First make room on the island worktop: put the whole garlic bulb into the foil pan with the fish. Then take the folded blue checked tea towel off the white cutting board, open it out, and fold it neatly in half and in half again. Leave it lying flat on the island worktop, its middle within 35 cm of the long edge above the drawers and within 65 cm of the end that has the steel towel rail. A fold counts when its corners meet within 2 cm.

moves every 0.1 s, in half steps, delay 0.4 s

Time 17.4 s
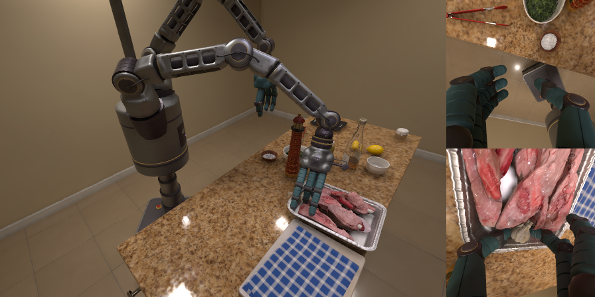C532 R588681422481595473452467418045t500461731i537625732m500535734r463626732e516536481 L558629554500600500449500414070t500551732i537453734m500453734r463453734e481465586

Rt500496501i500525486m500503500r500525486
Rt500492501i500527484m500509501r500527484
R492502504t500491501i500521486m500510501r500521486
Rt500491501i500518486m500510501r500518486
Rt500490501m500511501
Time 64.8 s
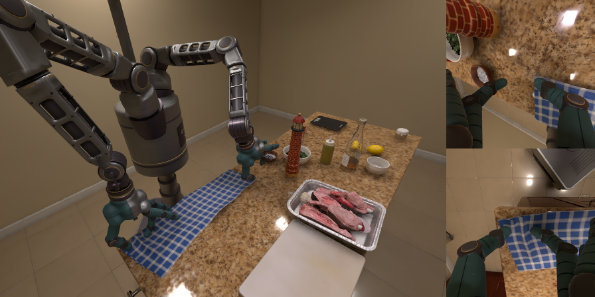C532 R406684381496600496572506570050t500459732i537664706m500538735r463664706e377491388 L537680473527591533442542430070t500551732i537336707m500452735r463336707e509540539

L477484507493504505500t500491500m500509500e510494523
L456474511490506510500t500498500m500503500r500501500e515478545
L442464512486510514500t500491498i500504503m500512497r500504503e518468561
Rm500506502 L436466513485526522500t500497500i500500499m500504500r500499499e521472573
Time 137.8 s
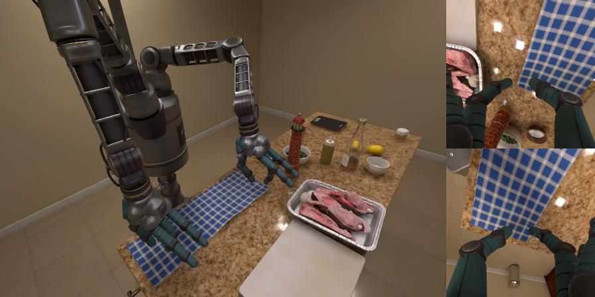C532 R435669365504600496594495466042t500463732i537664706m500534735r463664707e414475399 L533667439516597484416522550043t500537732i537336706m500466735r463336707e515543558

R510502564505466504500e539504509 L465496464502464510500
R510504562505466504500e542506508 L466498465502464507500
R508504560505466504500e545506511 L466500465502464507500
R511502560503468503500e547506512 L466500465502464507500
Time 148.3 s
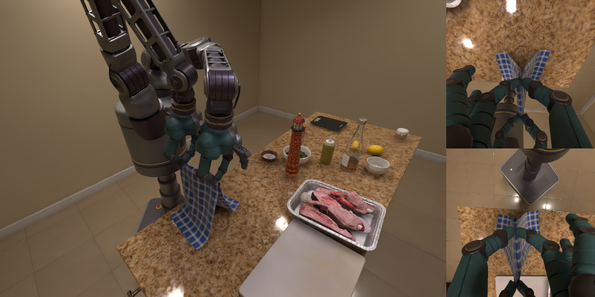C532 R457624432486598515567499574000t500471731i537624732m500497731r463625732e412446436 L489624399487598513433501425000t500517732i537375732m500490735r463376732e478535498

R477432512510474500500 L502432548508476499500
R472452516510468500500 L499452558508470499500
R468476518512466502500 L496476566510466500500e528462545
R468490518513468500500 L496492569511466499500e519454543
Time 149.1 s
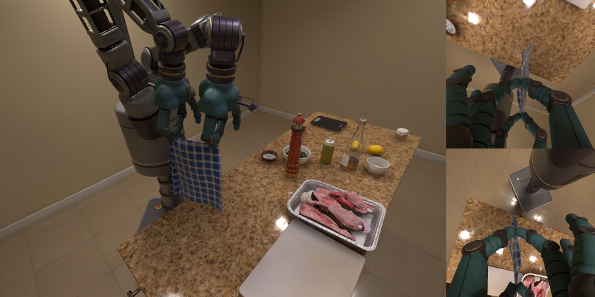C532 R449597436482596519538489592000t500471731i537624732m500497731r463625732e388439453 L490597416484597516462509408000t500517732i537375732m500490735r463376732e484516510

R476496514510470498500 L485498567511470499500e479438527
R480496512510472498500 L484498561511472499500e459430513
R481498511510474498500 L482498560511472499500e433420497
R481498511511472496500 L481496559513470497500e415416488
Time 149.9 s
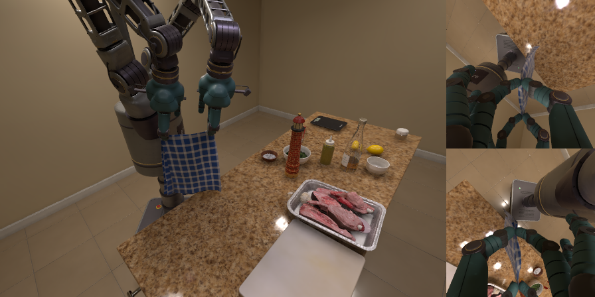C532 R439597440475594525492472596000t500471731i537624732m500497731r463625732e386439453 L484598443478595522509524403000t500517732i537375732m500490735r463376732e478484528

R490498512512468494500 L470496566516470493500e393466460
R493500512512470494500 L469498565516470493500e390478455
R494498513513470493500 L466498562516470493500e391490451
R494498513513470493500 L465498559516472493500e395500449
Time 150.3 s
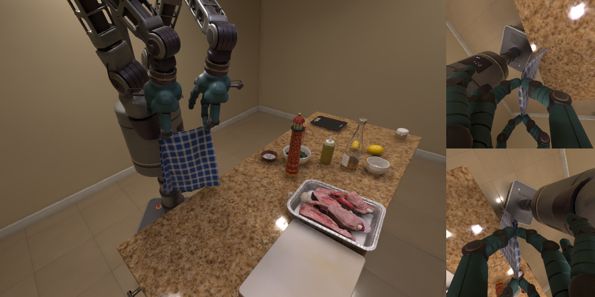C532 R436597442474592528468465588000t500471731i537624732m500497731r463625732e385439453 L479598457474594524533531411000t500517732i537375732m500490735r463376732e457467526

R494496513511476493500 L470498550515476494500e411508451
R498498512507484495500 L478498536514484496500e437514457
R499498507504490498500 L487498523510492498500e464516468
Le485514480
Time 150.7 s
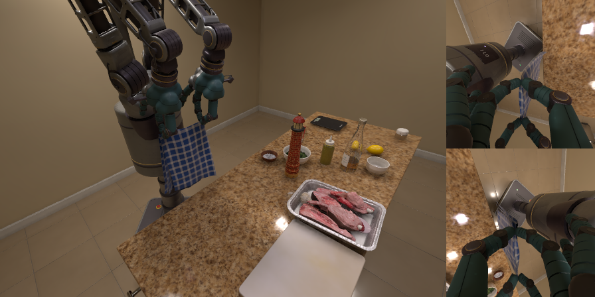C532 R435597445471591530447458574000t500471731i537624732m500497731r463625732e387440451 L473598470472593526555537425000t500517732i537375732m500490735r463376732e434460520

L498500506
R497496503
hold
hold
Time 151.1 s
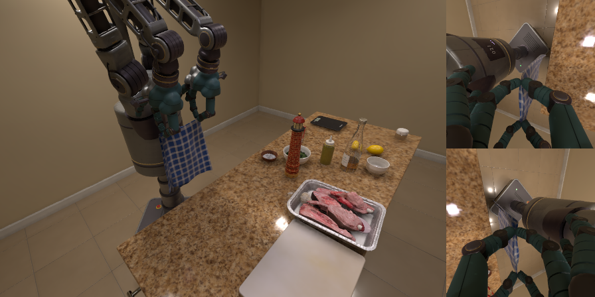C532 R435597446469590531438456565000t500471731i537624732m500497731r463625732e389440450 L469598476472592528564540434000t500517732i537375732m500490735r463376732e420460514

hold
L497498503
hold
L496498505
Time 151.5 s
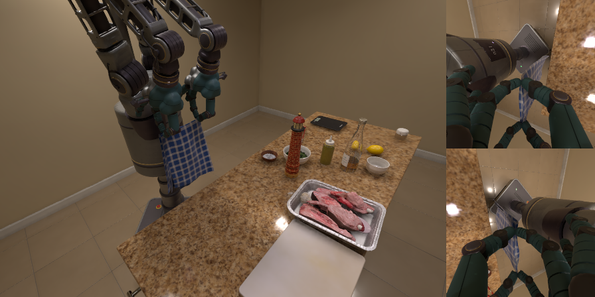C532 R435597446469590531438456565000t500471731i537624732m500497731r463625732e389440450 L469599476472591529564541434000t500517732i537375732m500490735r463376732e420461513

hold
hold
hold
hold
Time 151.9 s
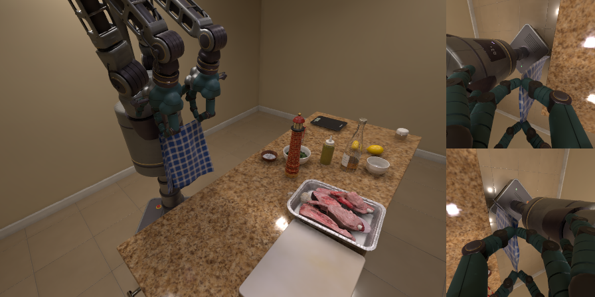C532 R435597446469590531438456565000t500471731i537624732m500497731r463625732e389440450 L469599476472591529564541434000t500517732i537375732m500490735r463376732e420461513

hold
hold
hold
hold
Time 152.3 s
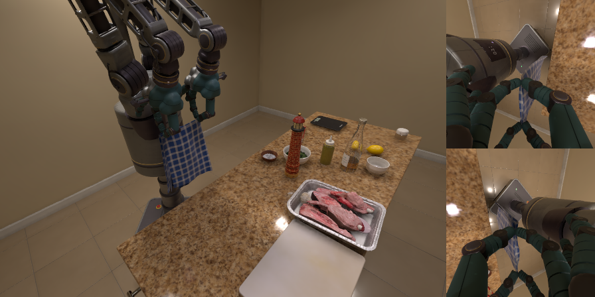C532 R435597446469590531438456565000t500471731i537624732m500497731r463625732e389440450 L469599477472591529564541434000t500517732i537375732m500490735r463376732e420461513

hold
hold
hold
hold
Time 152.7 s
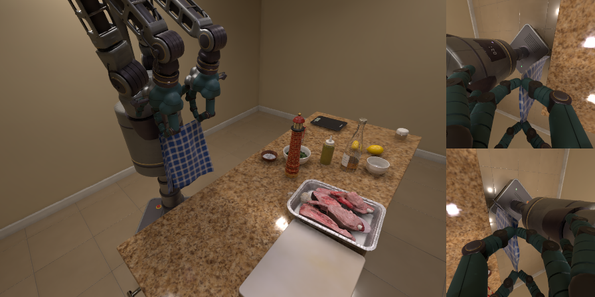C532 R435597446469590531438456565000t500471731i537624732m500497731r463625732e389440450 L469599477472591529564541434000t500517732i537375732m500490735r463376732e420461513

hold
hold
hold
hold
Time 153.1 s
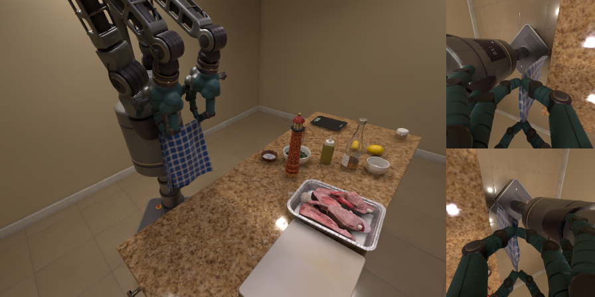C532 R435597446469590531438456565000t500471731i537624732m500497731r463625732e389440450 L469599477472591529564541434000t500517732i537375732m500490735r463376732e420461513

hold
hold
hold
R496508505 L497508503e498512483
R495522506502498501500 L496522505502500501500e493522471
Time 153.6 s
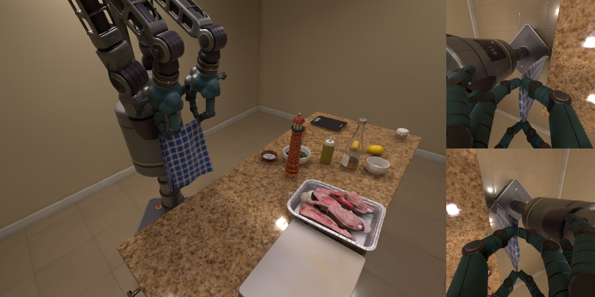C532 R435597446469590531438456565000t500471731i537624732m500497731r463625732e389440450 L469599477472591529564541434000t500517732i537375732m500490735r463376732e420461513

R493542505 L495542503e485540452
R495556503503500503500 L495556503503500503500e476554437
R496564502 L495566503e472566429
R501564498 L501566498e474568433
R512558489497500495500 L511560486498500496500e489556450
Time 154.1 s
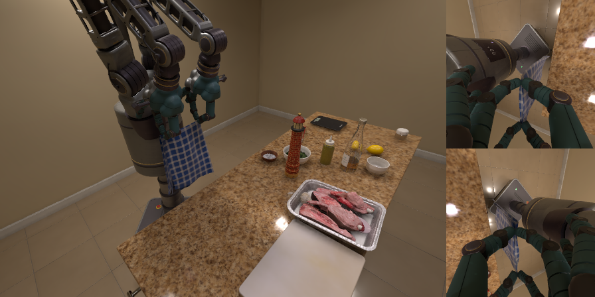C532 R434601447468589532438455564000t500471731i537624732m500497731r463625732e391440448 L469602477471591530563541435000t500517732i537375732m500490735r463376732e419463510

R524550476490500490500 L524550473493502492500e502540466
R537536463484500485500 L537536463487502487500e498530473
R546526455483500483500 L545526454484500485500e499522482
R549524449481500482500 L550524448483500483500e515512494
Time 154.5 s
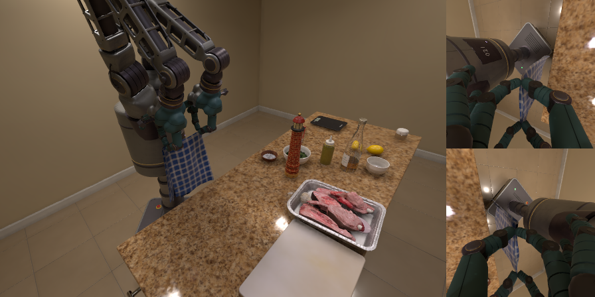C532 R435616446467588534439453563000t500471731i537624732m500497731r463625732e406444440 L469617476470590531563544436000t500517732i537375732m500490735r463376732e414475497

R551528446483500483500 L552528445484500485500e527512496
R555534444484500485500 L556534443486500486500e530524488
R558542441487500487500 L558540441486500489500e538530487
R556548443489500488500 L555548441488500490500e544538487
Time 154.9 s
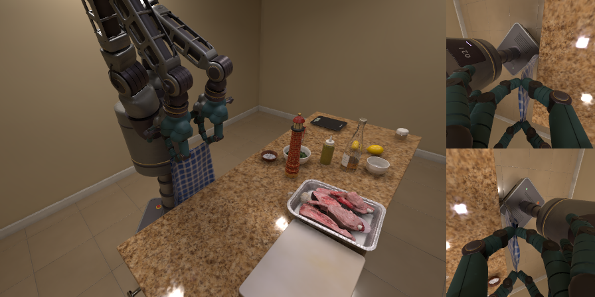C532 R444624437475593526435464567000t500471731i537624732m500497731r463625732e413446436 L478625467477594524566534433000t500517732i537375732m500490735r463376732e414482491

R556548443489500488500 L558548441488500490500
R555548441488500490500 L555548441488500490500e547544486
R555548441488500490500 L555546441486500489500e546544488
R555548444489500488500 L558548441487500487500e541548487
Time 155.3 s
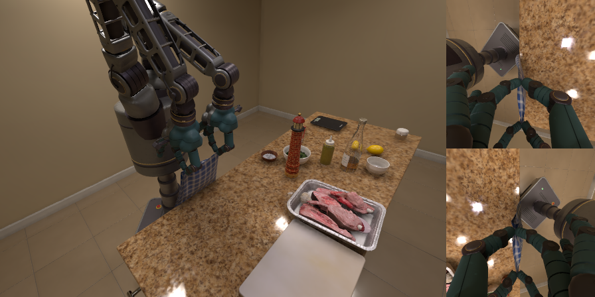C532 R456634424484597517432476570000t500471731i537624732m500497731r463625732e421450432 L491634455484597517568523430000t500517732i537375732m500490735r463376732e422488489

R554548443489500488500 L558550441489498488500e539560483
R555548441489500488500e541546461 L556548440488498490500e538562484
R555550441488500490500e535552456 L556548440486500489500e535564485
R556550443489500488500e534554458 L556548440486500489500e528570484
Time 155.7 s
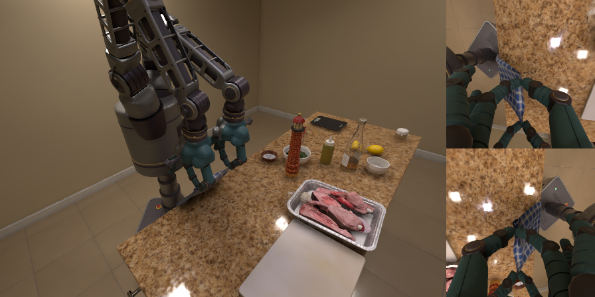C532 R469646411489599511431484571000t500471731i537624732m500497731r463625732e433458425 L504646442490599511569515429000t500517732i537375732m500490735r463376732e432498485

R556548443487500487500e538552466 L555548441486500489500e531576487
R551546446489500488500e541550474 L554546446488500490500
R549544452490500490500e543550478 L549544449488500490500
R542540457490500490500e541546481 L542540457488500490500
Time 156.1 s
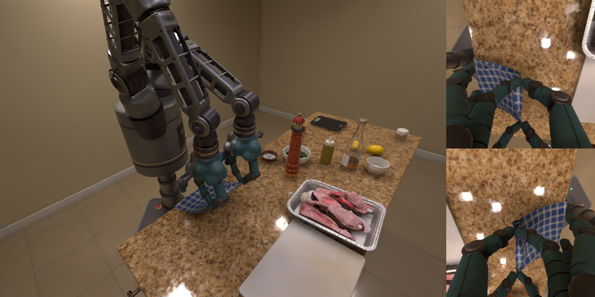C532 R481657398495600505430493571000t500471731i537624732m500497731r463625732e442467417 L516658428496600505570507428000t500517732i537375732m500490735r463376732e440512482

R534536464491500492500e537544486 L536538462489500491500
R528532469492500494500 L529532467491500492500
R526532474492500494500 L525530472492500494500
R524528476492500494500 L526528474492500494500
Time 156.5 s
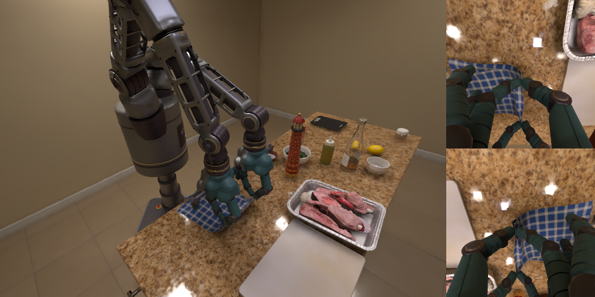C532 R493669387501600499430501572000t500471731i537624732m500497731r463625732e450478411 L528669417501600500570499428000t500517732i537375732m500490735r463376732e447528480

R523528478494500495500 L524528476492500494500
R518522481495500496500 L521522481492500494500
R513516484 L514514486e509542505
R504504495498500496500 L505504494
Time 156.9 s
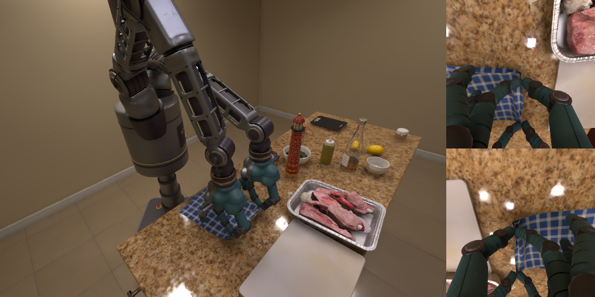C532 R500677380504600495430506571000t500471731i537624732m500497731r463625732e457486408 L534677409504600496570494428000t500517732i537375732m500490735r463376732e453540480

hold
R497494503 L497494503497500497500
hold
hold
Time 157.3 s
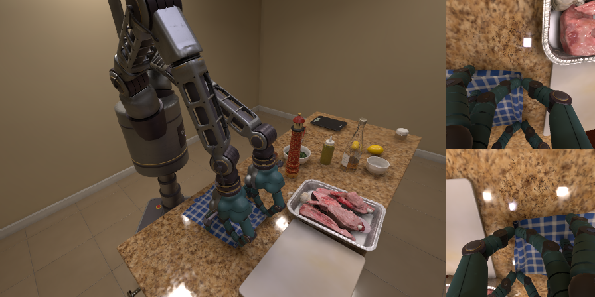C532 R504682375506600493430509571000t500471731i537624732m500497731r463625732e461492406 L539682405507600494569491428000t500517732i537375732m500490735r463376732e456549481

L499496502
R499496502
hold
R500494500
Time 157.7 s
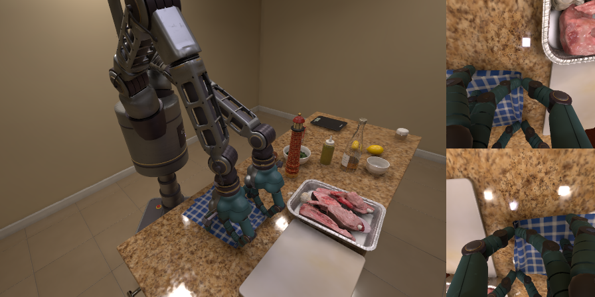C532 R504682375507599493431510571000t500471731i537624732m500497731r463625732e460492406 L539682405508599492569489429000t500517732i537375732m500490735r463376732e455549481

hold
hold
hold
R500496500t500513496i500504498m500487492r500503498 L499496502t500485493i500497498m500524488r500496498
R504496498t500506498i500519490m500505498r500519490 L500494500t500498497i500481490m500506494r500481490
